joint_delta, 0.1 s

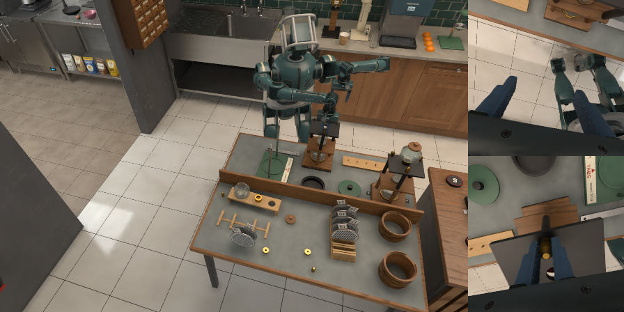R joints 106 -3 -94 58 106 -94 85, 512 57 317, 1 -1 -100, -42 -91 0, 17. L joints 120 58 -87 127 -61 101 -128, 311 204 366, 1 0 -100, -37 -93 0, 79. Torso joints 398. Base. Camera 1723 -557 1480, -69 5 -73, 13 99 -5

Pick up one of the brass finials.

R499500498500500501499484 L500500500499500500500500 B500500500
